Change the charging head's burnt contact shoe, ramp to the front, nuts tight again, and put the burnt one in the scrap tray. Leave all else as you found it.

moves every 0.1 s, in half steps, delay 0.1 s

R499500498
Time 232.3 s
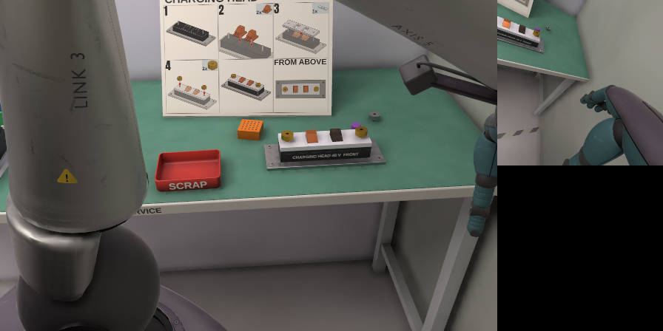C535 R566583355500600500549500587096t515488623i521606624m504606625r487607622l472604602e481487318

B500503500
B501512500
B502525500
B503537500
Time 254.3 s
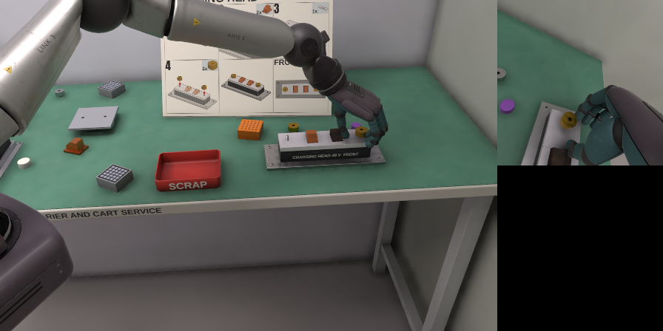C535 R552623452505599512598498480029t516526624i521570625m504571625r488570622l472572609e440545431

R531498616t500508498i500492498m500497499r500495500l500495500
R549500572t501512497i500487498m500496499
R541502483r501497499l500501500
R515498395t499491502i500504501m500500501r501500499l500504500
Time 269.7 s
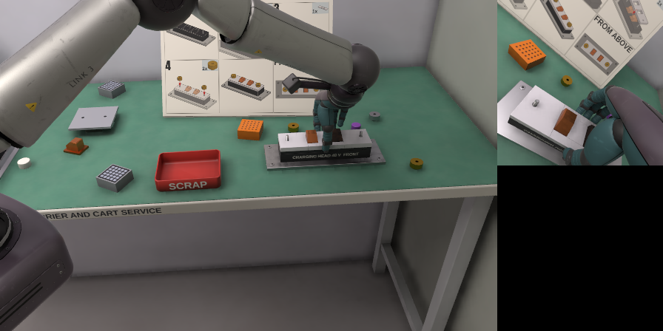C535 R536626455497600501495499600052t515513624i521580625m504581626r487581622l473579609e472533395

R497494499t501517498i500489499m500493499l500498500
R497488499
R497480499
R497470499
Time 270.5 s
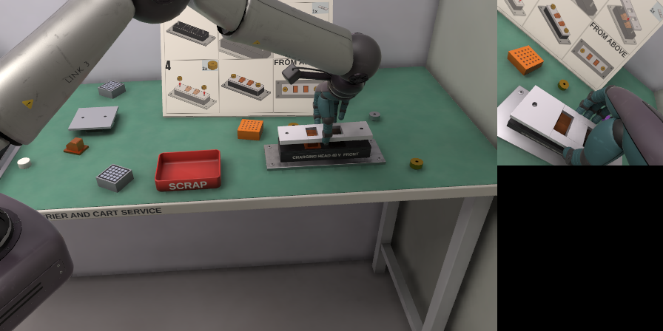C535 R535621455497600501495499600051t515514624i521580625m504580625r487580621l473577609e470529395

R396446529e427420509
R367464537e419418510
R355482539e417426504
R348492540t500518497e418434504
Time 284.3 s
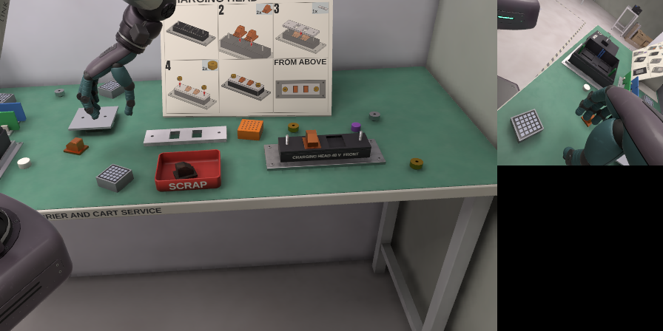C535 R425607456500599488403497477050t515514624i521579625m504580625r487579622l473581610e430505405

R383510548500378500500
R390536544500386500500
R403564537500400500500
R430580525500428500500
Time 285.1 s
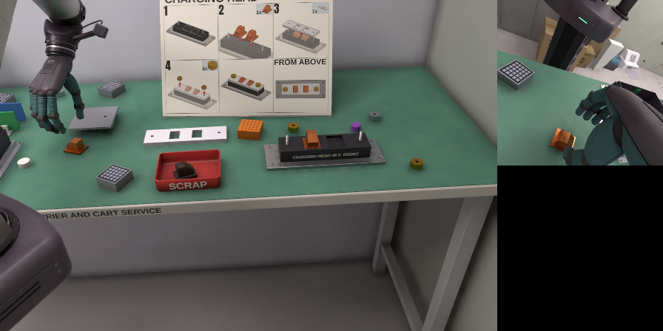C535 R398620467510599492466496406050t515514624i521579625m504580625r487579622l473581610e414522427

hold
R501500497
hold
hold
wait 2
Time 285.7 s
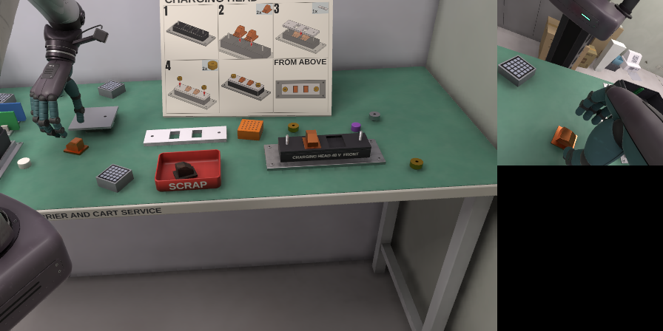C535 R398622468510599493467497406050t515514624i521579625m504580625r487579622l473581610e414523427

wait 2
R502516493t500506500i500495500m500495500r500495500l500497500
R501532491
R501546491i500495500m500495500r500495500l500497500
R501548496t500504500i500496500m500495500r500495500l500497500
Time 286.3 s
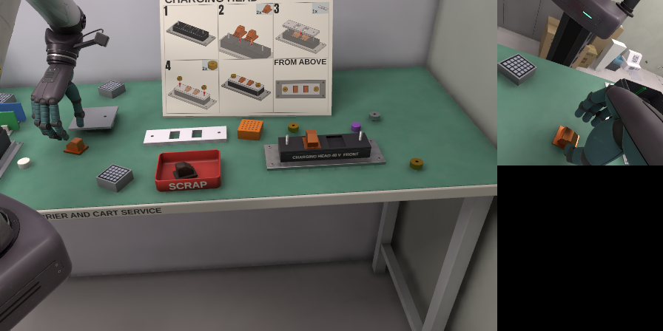C535 R398624467510599493467497406043t515518624i521575625m504576625r487576622l473579610e414524428

R501540497i500496500m500495500r500495500l500497500
R501530497t500503500i500496500m500495500r500495500l500497500
R501516497t500503500i500496500m500495500r500495500l500497500
Rt500503500i500496500m500495500r500495500l500497500
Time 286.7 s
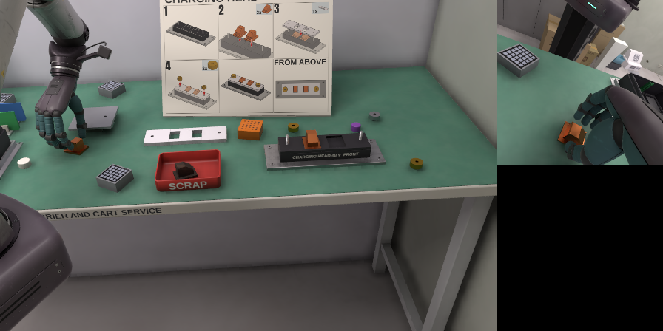C535 R398631467510599493466497406032t515522624i521570625m504569625r487569622l473575610e414527430

Rt499503500i500496500m500495500r500495500l500496500
Rt499503500i500496500m500495500r500495500l500496500
Rt500504500i500496500m500495500r500495500l500496500
Rt500504500i500496500m500495500r500494500l500495500
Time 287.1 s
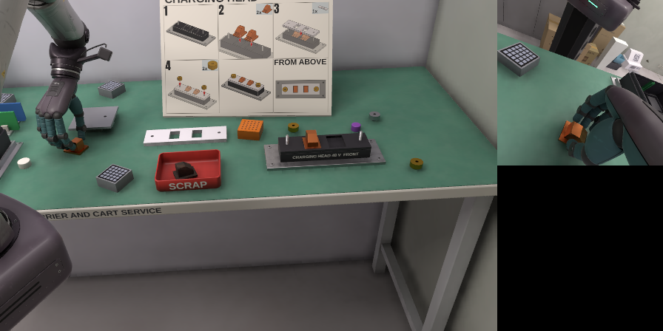C535 R398632467510599493467497406023t515526624i521565625m504563626r487563622l473571610e414528431

Rt500504500i500496500m500500499r500494500l500495500
Rt500499500i500496500r500494500l500494500
Rt500503500i500499500m500497499r500498500l500492500
Rt501509498i499497499m500495499
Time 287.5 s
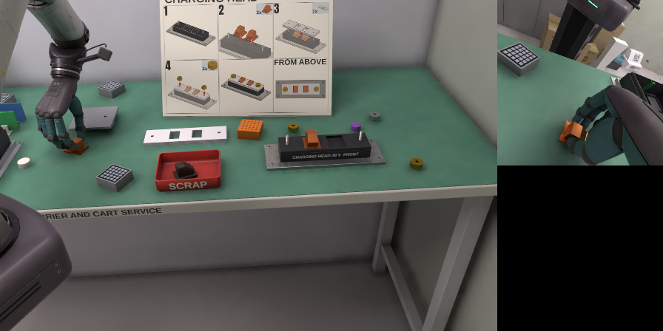C535 R398632467510599493467497406020t515527624i521562626m504563625r487555622l472564610e414528430

R501498497t501515496i499494498m500494499
R501492497e492498501
R501480497t501514496i500492497m500493498r500499500l500498500
R501462497
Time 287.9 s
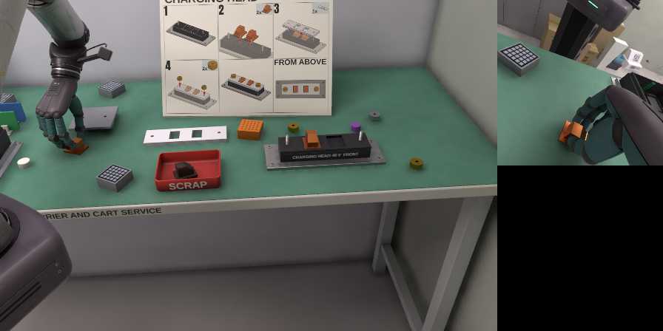C535 R399631467510599493467497406017t515530624i521562625m504562626r487556622l472559610e414528430

R503434497500504500500
R509406497500510500500
R535386496500530500500
R566382493501556497500
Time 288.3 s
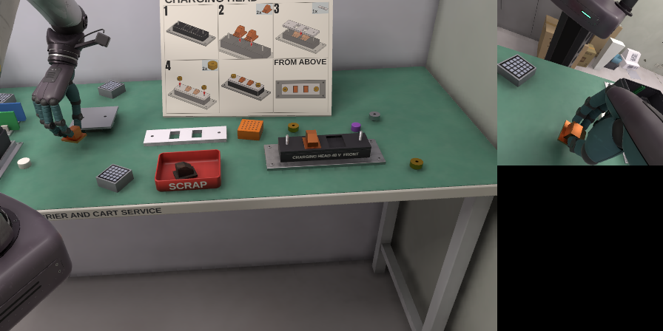C535 R399622467510599493464497407017t515529624i521562625m504561626r487555622l472557610e414523428

R603406491501586497500
R628438488501606497500e573456442
R642468487499620498500e576468445
R648484487499626498500
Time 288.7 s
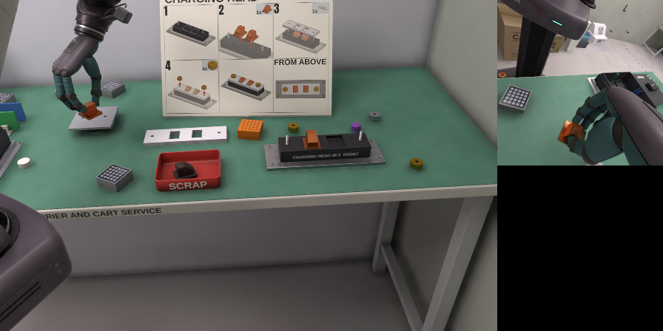C535 R414608466507599489427498431017t515529624i521562625m504561626r487555622l472557610e422514418

R651492488499628498500
R653496488499628496500
R655496487499628496500
R654498485497630497500
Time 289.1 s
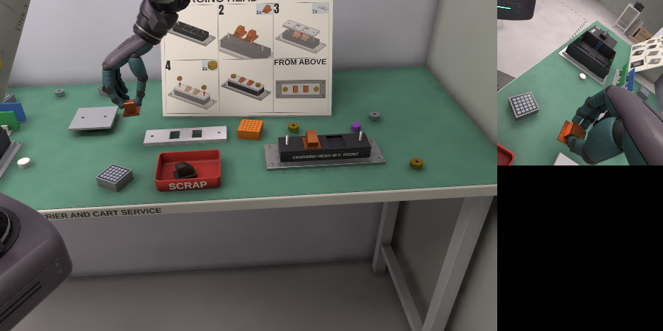C535 R437607464500599486400499494017t515529624i521562625m504561626r487555622l472557610e434510410

R654498485497630499500e539484450
R653498483497630499500m501493497
R651498484497628499500
R651496484497628499500
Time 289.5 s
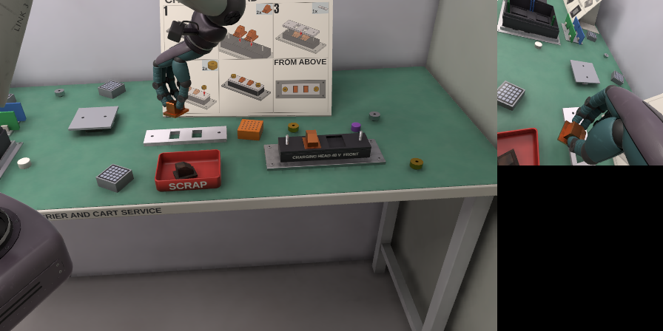C535 R461607463491599487420501560017t515529624i521562625m504561626r487555622l472557610e441508402

R651496484497628499500
R651498484497628499500
R651498484497628499500e498492488
R650498485498628501500e492496501
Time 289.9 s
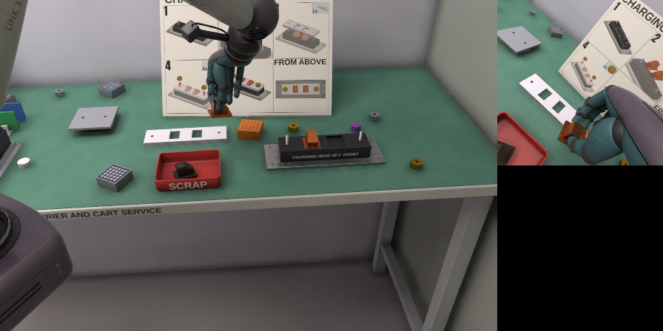C535 R484607461484598494477502597017t515529624i521562625m504561626r487555622l472557610e444506396

R650498485498628501500
R648498485498630501500
R648498485498630501500
R646496486498628501500
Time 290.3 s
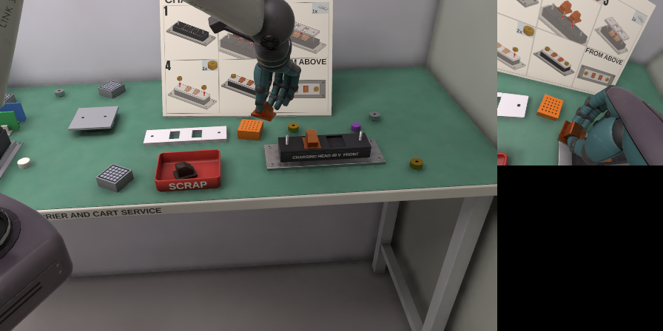C535 R508607459481598504545505589017t515529624i521561625m504561626r487555622l472557610e443506397

R646500486500628500500e471558597
R642506487500626500500e467586622
R627528493501614497500
R605550496499596496500
